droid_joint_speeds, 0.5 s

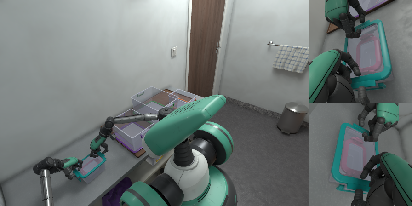R joints 97 9 -86 63 101 -57 -26, 587 108 74, -1 -1 -100, 26 97 -1, 12, tips 17 28 106, 18 65 107, 6 45 63, -10 43 56, -22 42 51. L joints 64 51 -39 83 91 -80 -45, 578 263 75, 0 -1 -100, -43 90 0, 12, tips 16 -28 107, 18 -65 108, 7 -45 63, -10 -43 56, -22 -42 51. Torso joints 193. Base. Camera -157 349 866, 61 -59 -54, -72 -69 -6

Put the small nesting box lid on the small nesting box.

[0.00, 0.00, 0.00, 0.00, 0.00, 0.00, 0.00, 0.86, -0.004, -0.013, 0.003, -0.002, 0.018, 0.007, 0.000, 0.000, 0.000, 0.000, 0.000, 0.000, 0.000, 0.000, 0.000, 0.00, 0.00, 0.00, 0.00, 0.00, 0.00, 0.00, 0.86, -0.005, 0.011, 0.003, -0.001, -0.019, 0.007, 0.000, 0.000, 0.000, 0.000, 0.000, 0.000, 0.000, 0.000, 0.000, 0.000, 0.000, 0.000, 0.000]
